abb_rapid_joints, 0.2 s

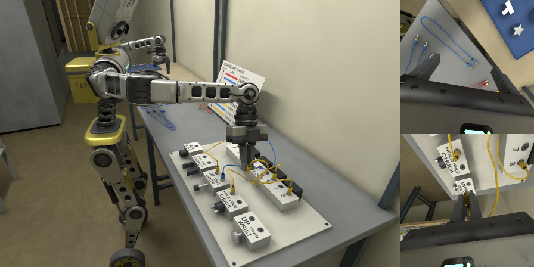R joints 107 58 -116 59 81 -86 78, 500 -576 1063, -1 -39 -92, 98 19 -9, 11. L joints 107 106 -93 125 93 -103 -21, 260 440 1067, 0 0 -100, 64 77 0, 110. Torso joints 476. Base. Camera 282 -1121 1491, 12 86 -49, 99 -14 0
T_ROB_R: MoveAbsJ [107.4,58.2,-115.7,58.6,80.7,-86.0,77.7], vmax, fine, tool0;
T_ROB_R: g_MoveTo 11.0;
T_ROB_L: MoveAbsJ [106.7,106.3,-93.5,125.0,93.4,-103.0,-20.6], vmax, fine, tool0;
T_ROB_L: g_MoveTo 110.0;
Set_torso [475.6];
Set_base [0.0,0.0,0.0];

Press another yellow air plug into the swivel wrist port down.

T_ROB_R: MoveAbsJ [105.1,57.9,-119.7,53.0,76.2,-76.7,77.2], vmax, fine, tool0;
T_ROB_R: g_MoveTo 0.0;
T_ROB_L: MoveAbsJ [106.7,106.3,-93.6,125.0,93.3,-102.8,-20.6], vmax, fine, tool0;
